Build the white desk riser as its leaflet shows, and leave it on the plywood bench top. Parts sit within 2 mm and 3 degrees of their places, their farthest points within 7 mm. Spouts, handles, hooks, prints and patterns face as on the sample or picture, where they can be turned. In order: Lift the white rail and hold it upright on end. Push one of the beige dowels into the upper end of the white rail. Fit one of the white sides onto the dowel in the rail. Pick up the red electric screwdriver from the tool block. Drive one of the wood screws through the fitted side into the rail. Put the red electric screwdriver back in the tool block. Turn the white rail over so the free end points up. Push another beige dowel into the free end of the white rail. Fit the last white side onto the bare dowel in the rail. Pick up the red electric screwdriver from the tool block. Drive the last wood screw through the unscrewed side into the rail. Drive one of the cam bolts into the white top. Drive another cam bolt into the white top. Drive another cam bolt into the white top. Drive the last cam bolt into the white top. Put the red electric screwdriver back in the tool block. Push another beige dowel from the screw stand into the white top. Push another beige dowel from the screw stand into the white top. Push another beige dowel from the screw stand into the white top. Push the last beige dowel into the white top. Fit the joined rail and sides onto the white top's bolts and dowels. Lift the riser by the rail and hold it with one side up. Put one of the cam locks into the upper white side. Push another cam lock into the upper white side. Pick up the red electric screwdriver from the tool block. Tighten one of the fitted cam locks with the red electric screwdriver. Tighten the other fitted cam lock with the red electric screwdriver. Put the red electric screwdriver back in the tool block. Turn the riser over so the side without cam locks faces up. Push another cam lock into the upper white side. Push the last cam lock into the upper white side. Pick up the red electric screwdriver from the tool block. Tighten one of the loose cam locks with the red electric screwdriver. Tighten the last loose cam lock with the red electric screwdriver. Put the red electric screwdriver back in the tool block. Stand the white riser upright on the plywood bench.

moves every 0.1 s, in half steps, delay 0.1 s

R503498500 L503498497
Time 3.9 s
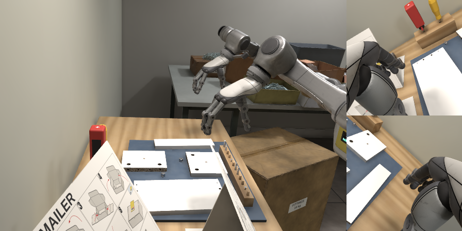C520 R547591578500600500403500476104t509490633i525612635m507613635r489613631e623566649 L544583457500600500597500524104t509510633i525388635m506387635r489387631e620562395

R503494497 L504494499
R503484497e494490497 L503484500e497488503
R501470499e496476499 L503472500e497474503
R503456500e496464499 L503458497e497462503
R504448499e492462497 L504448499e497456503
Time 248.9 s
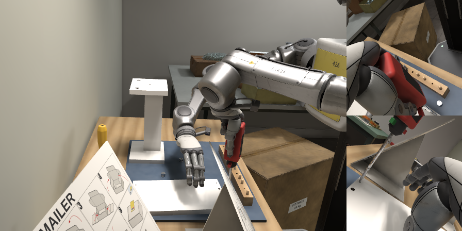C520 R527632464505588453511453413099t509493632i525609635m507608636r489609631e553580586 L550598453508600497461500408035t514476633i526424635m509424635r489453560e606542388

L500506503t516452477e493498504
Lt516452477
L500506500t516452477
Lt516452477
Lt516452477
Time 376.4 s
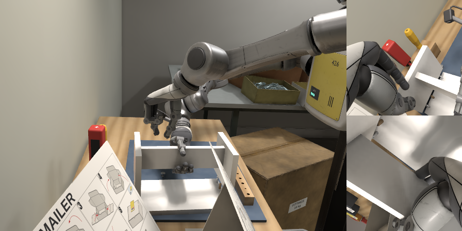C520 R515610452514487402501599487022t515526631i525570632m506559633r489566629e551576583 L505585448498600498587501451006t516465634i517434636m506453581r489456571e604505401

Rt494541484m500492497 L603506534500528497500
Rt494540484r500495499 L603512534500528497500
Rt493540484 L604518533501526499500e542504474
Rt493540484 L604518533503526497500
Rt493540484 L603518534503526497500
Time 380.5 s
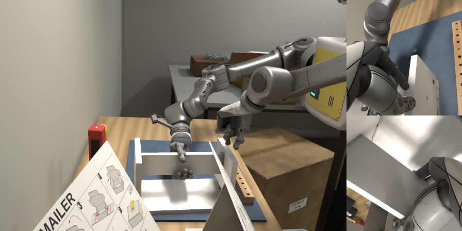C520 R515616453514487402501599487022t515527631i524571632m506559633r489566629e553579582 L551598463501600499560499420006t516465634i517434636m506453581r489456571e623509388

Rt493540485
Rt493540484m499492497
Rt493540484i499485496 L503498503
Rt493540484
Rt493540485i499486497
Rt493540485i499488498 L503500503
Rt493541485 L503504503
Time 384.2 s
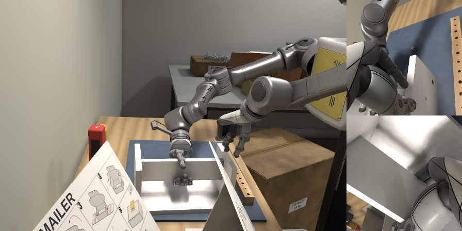C520 R515621452514490402500599490021t514520632i523563631m506552630r488563630e554582578 L551601463500600500560500420011t515468635i516429636m507453580r489456571e621511388

Rt506549483 L444468493t501497500i500503500m500499500
Rt506549483 L417484489t500498499i500503499e450484532
Rt506549483r500499500 L398496487t500501500m500500501e436498534
Rt506549483 L390500487e431514533
Rt506549483 L391502485i500499501e433528531
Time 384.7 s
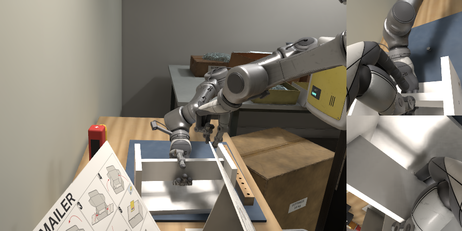C520 R515621452514490402501599490021t514520632i523563631m506552630r489563630e554582578 L533597461501600500560499420005t516464634i517434635m507453580r489456571e612508394

Rt506549483 L391504485e434534533
Rt506549483r499500500e510524502 L390508484e433542534
Rt506549483 L390510484e431548538
Rt506549483 L393514484e434552541
Rt506549483r500499500 L391516485e430556551
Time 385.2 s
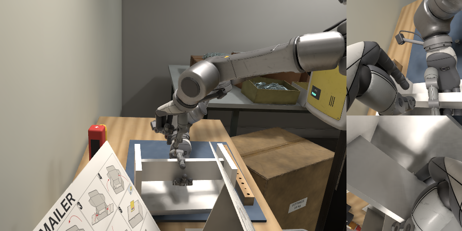C520 R515621452514490402500599490021t514520632i523563631m506552630r488564630e554582578 L505598458501600500560499420005t516465634i517433636m507453580r489456571e595518402

Rt506549483 L403522485e437554553
Rt506549483 L422526489e447550549
Rt506549483r501501500 L446530491e464540538
Rt506549483 L472532494
Rt506549483 L490530496
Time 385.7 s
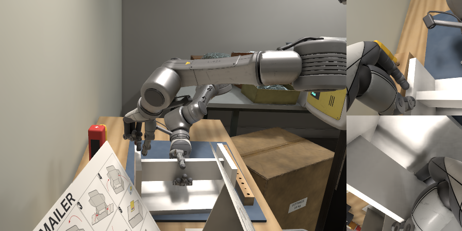C520 R515621452514490402500599490021t514520632i523563631m506552630r489564631e554582578 L485604455501600500560499420005t516465634i517433636m507453580r489456571e579532415

Rt506549483r500497499 L499526496
Rt506549483r500496499 L500522497
Rt506549483r500497499 L499528496
Rt506549483r500501500 L500534494i499499500
Rt506549483 L502540493
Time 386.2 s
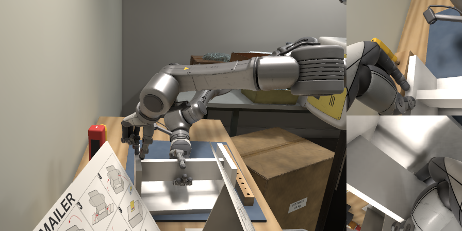C520 R515621452514490402501599490021t514520632i523563631m506552630r489563630e554582578 L484606456499600501560501420004t516465634i517436635m507453580r489456571e579534415

Rt506548483r500499500 L503542492
Rt506548483r500496499 L503544492i499496501
Rt506548483
Rt506548483r499500500 Lt500496499i500501500m500500498r500500499
Rt506548483r500501500 L503544492t500494499i500504500m500500496r500500497
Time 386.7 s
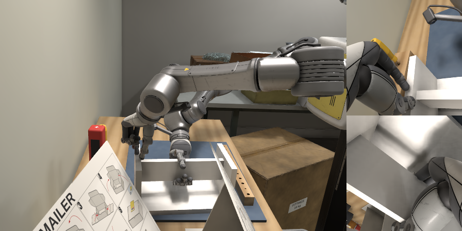C520 R515621452515490402501599489021t514520632i523564631m506552630r489562630e554582578 L485606456498600501560501420004t516464634i517436634m507453580r489456571e579534415

Rt506548483 Lt500494499
Rt506548483r500498499 Lt500494499m500500497r500500497
R503530506t506548483r500496499 L504542490t500497499i500502500
R503528506t506548483 L504538490t500501500i500498500m500500501r500500501
R503522506t506548483r500498500 L504528490t499505501i499494501m500501503r500500504
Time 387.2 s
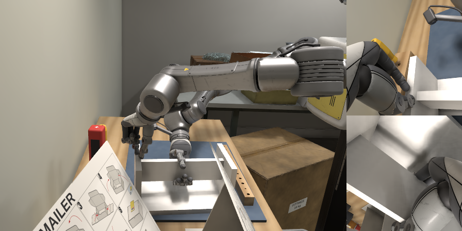C520 R515621452515490402501599490021t514520632i523564631m506552630r489562630e554582578 L484606456498600501560502420001t517462633i517437634m507453576r489456567e579534415

R503516506t506548483r500500501 L504514490t499506501i499493502m500501504
R503508506t506548483r500501500 L504496490t499508501i499493502m500500502
R503502506t505548483r500501500 L503476492t499507501i499493502m500500501e504480501
R504492504t505547483r500498499 L503452489t500502500i499494501e503470503
R506480506t505546484i499489497r500495498 L506432480i499499500e509468497
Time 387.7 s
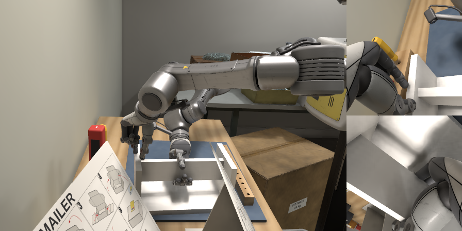C520 R515621452514489402501599489021t514524631i523567631m506555631r489566631e554582580 L484602454500600500560500420012t515469634i516429636m507453580r489456571e580530414

R504466507t505544484i499486496m500493496 L512426461t500499500i500501500e516474488
R503450509499500504500t504542485i499484495m499490495 L515424441e516480485
R500444520500500511500t504541485r500495499 L515424430i500501500e512484489
R496450540500502520500t504541485r500496499e488464542 L515428430e507488493
R488454559499504528500t504541485e489460561 L511442442e504492499
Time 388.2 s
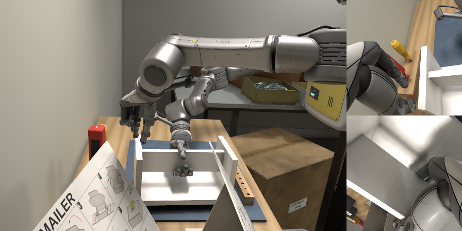C520 R515611456514488402494599487020t515526631i523568631m505556631r488565630e551576588 L487583438500600500560500420011t515468634i516430636m507453580r489456571e586523409

R485456570501504535500t504541485e494460572 L508460462
R484458576501502538500t504541485i500485496e499464574 L506478480
R486460578499502540500t504541485e504472574 L504490493
R487458576499502540500t504541485e511488572
R489458575499504540500t503541485e520506573
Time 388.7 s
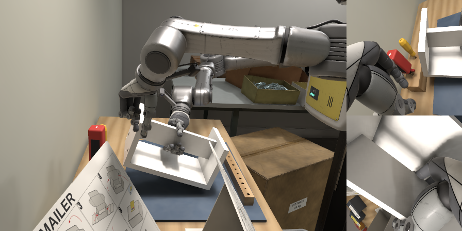C520 R510602475515492401462591487020t515525631i524568631m505556631r488565630e552568608 L487578432500600500560500420011t515468634i516430636m507453580r489456571e587522409

R489460575499504540500t503541485e526526567 L506500503
R487464576499502540500t503541485e531536564
R486472578501502541500t503541485e534536561
R486480580499502542500t503541485e534528559
R486488580498504541500t503541485e536524557
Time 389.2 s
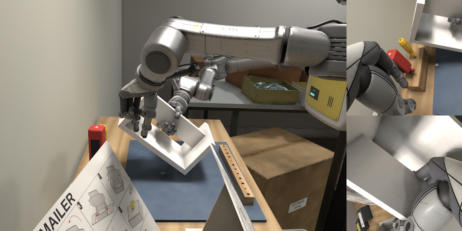C520 R505595495514496401432572487020t515525631i524568631m505555631r488565630e561577626 L487578432500600500560499420011t515468634i516430636m507453580r489456571e587522409

R486494583498504541500t503541485e539526554
R486496583499502540500t503541485e540526550
R483496583499502542500t503541485e540522547
R484494582499504542500t503541485e540524542
R484494582499504542500t503541485i498484495e540524539
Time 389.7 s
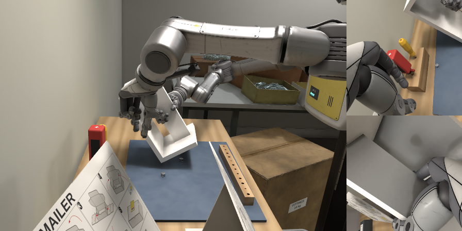C520 R501595515512498401413547488020t515525631i524568631m505555631r488565630e570583638 L487578432500600500560499420011t515468634i516430636m507453580r489456571e587522409

R486496580499504540500t503541485e539526532
R487500576499502542500t503541485i499485496
R489510563499502542500t502541485r500497500
R493526545499504540500t502542485
R498536524501504533500t502542485
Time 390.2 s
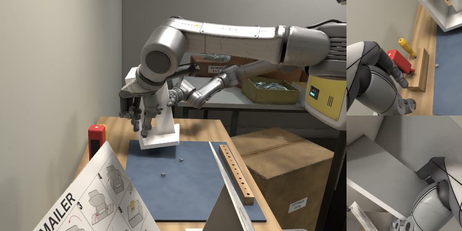C520 R497598535509500400401511491020t515525631i523568631m504555631r488565630e583593646 L487578433500600499560499420011t515468634i516430636m507453580r489456571e587522409

R501532507501502524500t502542485i500484496r501496499
R503518500501500516500t502542485e508536476
R504506499t502542485e503522483
R504498499501500504500t502542485e497506491
Rt502542485e493498496
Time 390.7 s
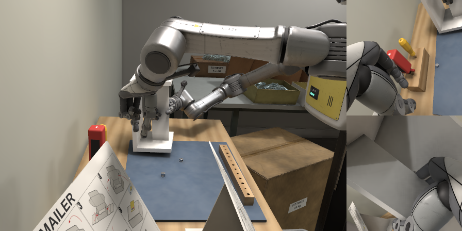C520 R496603536508501400400502492020t515525631i523568631m505554630r489564630e586601643 L487578433500600499560499420011t515468634i516430636m507453580r489456571e587522409

Rt502542484r500497500
Rt502542484i499484495
Rt502542485
Rt501542485r500499500
Rt501542485i500485496 L507496499
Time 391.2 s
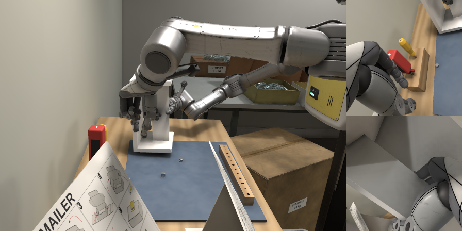C520 R496603536508500400400502492020t515525631i522567631m505554630r488565631e586602643 L487578433500600499560499420011t515468634i516430636m507453580r489456571e587522409

Rt501542484
Rt501542484r500497499
Rt501542485
Rt501542485
Rt501542485r501497499
Rt501542485
R503496500t501542485r500496499
R503502497503500506500t501542485e495502491
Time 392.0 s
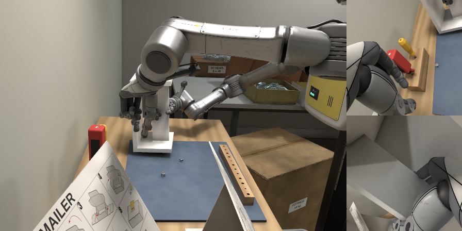C520 R496603536508500400400502492020t515525631i523567631m505554630r489565630e586602643 L487578432500600499560499420011t515468634i516430636m507453580r489456571e588522408

R501510496503500509500t500542485e493506487
R500514497501498510500t500542484r500498500e493508484
R500514500t500542484e495508486
R501512499t500542485e495504489
R504508499503500506500t500542485r501499500e495502491
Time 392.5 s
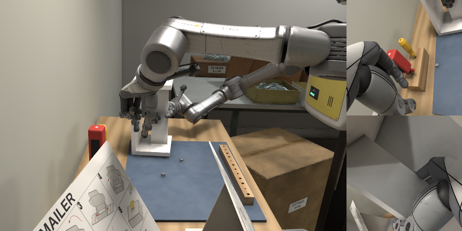C520 R496608535509499400400498491020t515525631i523567631m505554630r488565631e587604640 L487578432500600499560499420011t515468634i516430636m507453580r489456571e588522408

R504506499t500542485e494500494
R503506500t500542484r500498499e494500494
R500506500t500542484m501493497r500496499e494498494
Rt500542485r500495499e494498494
R501506501t499542485r500495499
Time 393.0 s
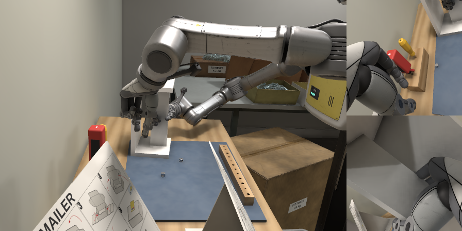C520 R496609535509500400400496491020t515525631i523567631m505555630r489565631e586605640 L488578432500600499560499420011t515468634i516430636m507453580r489456571e587522408

Rt499542485m500493498r500497499
Rt499542485m500494498r500498499
Rt499542484r500497499
Rt499542484m500492496r500495499 L500504506t500501500
Rt499542485 L498514516500504503500
Rt499542485m500493497 L495534532499510504500
